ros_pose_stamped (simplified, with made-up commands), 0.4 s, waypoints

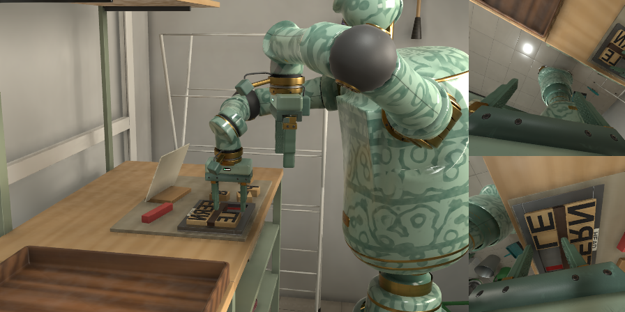R 427 -94 59, -3 -13 -99, 98 -22 0, 57. L 333 185 254, 0 0 -100, 0 -100 0, 110. Camera 485 1246 494, -5 -97 -22, -100 5 0
right_pose: {position: {x: 0.4273, y: -0.0941, z: 0.0592}, orientation: {x: 0.779, y: 0.623, z: -0.051, w: 0.042}}
right_gripper: {position: 0.0567}
left_pose: {position: {x: 0.3327, y: 0.1851, z: 0.2538}, orientation: {x: 1.000, y: 0.000, z: 0.000, w: 0.000}}
left_gripper: {position: 0.1100}

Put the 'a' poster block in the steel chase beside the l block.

right_pose: {position: {x: 0.4149, y: -0.1423, z: 0.0763}, orientation: {x: 0.632, y: 0.774, z: -0.035, w: 0.037}}
right_gripper: {position: 0.0597}
left_pose: {position: {x: 0.3326, y: 0.1846, z: 0.2535}, orientation: {x: 1.000, y: 0.002, z: 0.000, w: 0.000}}
